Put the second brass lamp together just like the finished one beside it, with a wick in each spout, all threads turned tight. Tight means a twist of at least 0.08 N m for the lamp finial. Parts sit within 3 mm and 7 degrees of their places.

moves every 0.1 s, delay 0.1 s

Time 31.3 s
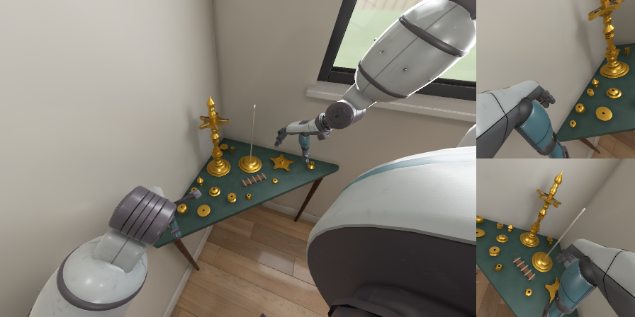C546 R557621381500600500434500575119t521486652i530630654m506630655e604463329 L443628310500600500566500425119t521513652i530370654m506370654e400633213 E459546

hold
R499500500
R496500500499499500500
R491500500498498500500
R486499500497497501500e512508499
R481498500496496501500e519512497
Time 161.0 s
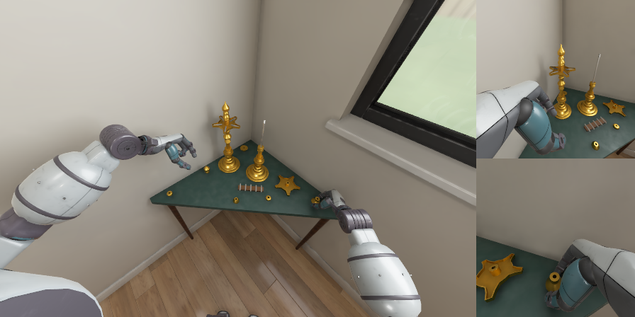C548 R601696354462586534568500574024t523526654i522587655m509555593e605648200 L451628363547588492483501401026t522474653i522410655m509445592e352609253 E506548

Rt500516496i502485496m500500496
Rt501525493i504475493
Rt501527492i504474492m500500496
Rt501527493i504474492m500500496
Rm500500496
Rm500500496
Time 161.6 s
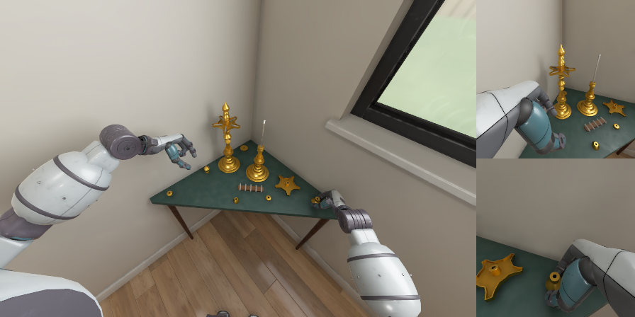C548 R601696354463586534568500574022t523528653i523585655m509555588e604648200 L451628363547588492483501401026t522474653i522410655m509445592e352609253 E506548

Rm500500496
hold
R500500500m500500496
R500496500
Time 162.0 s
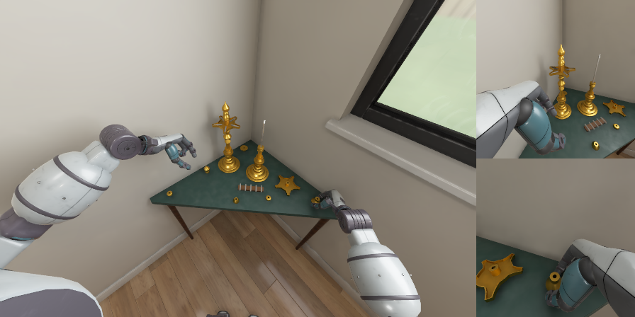C548 R601696354463586534568500574022t523528653i523585655m509555583e604648200 L451628363547588492483501401026t522474653i522410655m509445592e352609253 E506548

R499489500500499500500t501524494i504477494m500500497
R496477502500498500500t501520495i503480495m500501498
R491468504500498500500t501523494i503478494
R485460508500497500500t502526494i503475493e511496511
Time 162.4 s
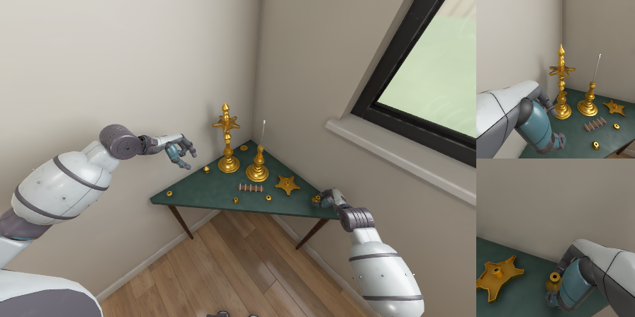C548 R600692354462586534567500575022t522528653i523585655m509555579e606647200 L451628363547588492483501401026t522474653i522410655m509445592e351609253 E506548

R480455512500496500500t503527493i504474492e513496517
R477453515500496500500e511497523
R475455515500495500500e507498526
R475455516500495500500e506499530 L500500500
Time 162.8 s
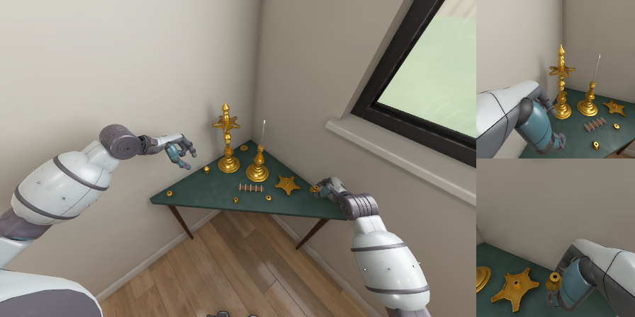C548 R592673359461586532563500578022t521529653i522585655m509556579e610646207 L451628363547588492483501401026t522474653i522410655m509445592e351609253 E506548

R474456517500495501500e505499534
R473458518499495501500e503498537
R473457519500495500500e501497540
R472458519500495500500e499497541
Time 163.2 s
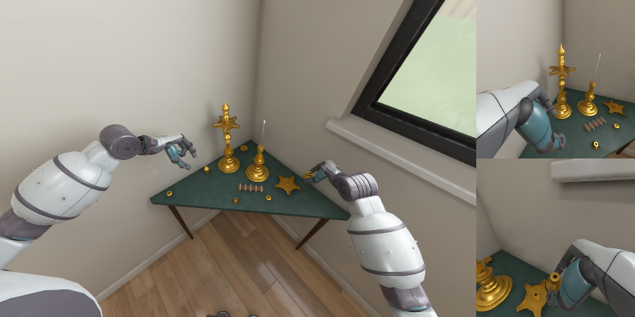C548 R580655366459586529557500582022t521529653i522585655m509556579e611646221 L451628363547588492483501401026t522474653i522410655m509445592e351609253 E506548

R472461518500495501500e498497542
R474460519500496501500e497495542
R475465518500496500500
R476466518500495500500
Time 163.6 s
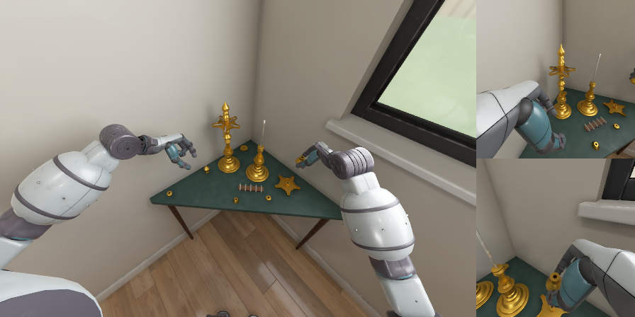C548 R568637374457586526552500585022t521529653i522585655m509556579e610645239 L451628363547588492483500401026t522474653i522410655m509445592e351609253 E506548

R475468518500495500500
R472465520500495500500
R470463522500495501500
R469462523500495501500
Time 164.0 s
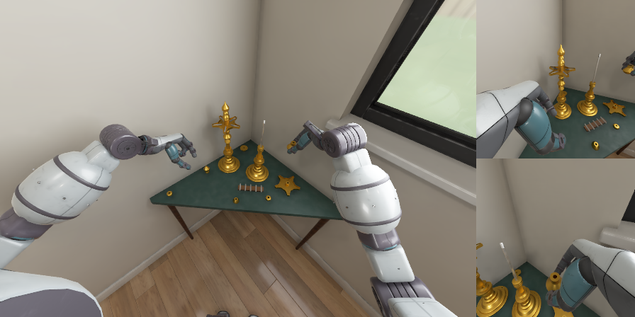C548 R557623382455586523546500589022t521529653i522585655m509556579e606641257 L451628363547588492483500401026t522474653i522410655m509445592e351609253 E506548

R468464524500495500500
R467465525500495500500
R467468525500495500500
R468473524500494500500t504527493
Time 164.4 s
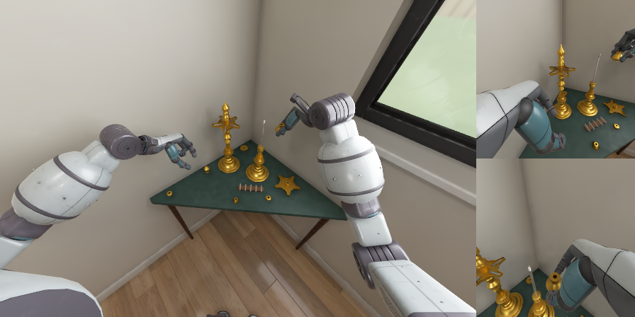C548 R543607392454586519539500592022t521529653i522585655m509556579e599634277 L451628363547588492483500401026t522474653i522410655m509445592e351609253 E506548

R470479522501494500500
R479490516501496501500
R488500509
R496503504500499500500
